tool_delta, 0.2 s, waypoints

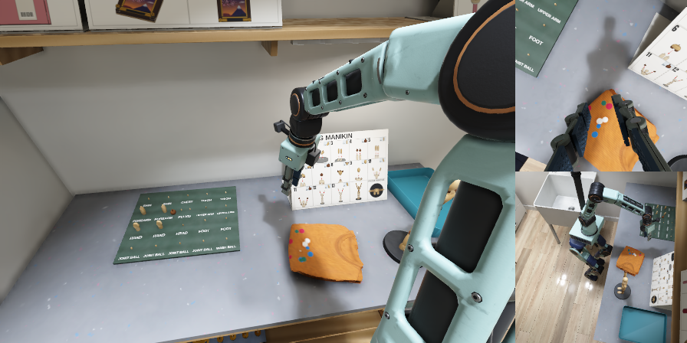R 100 458 505, -3 98 19, 62 -13 77, 34. Base. Head 3 39. Camera 1493, 0 63 78, 100 0 0

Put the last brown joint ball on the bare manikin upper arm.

R543476521502504499500 B500500500 E501500
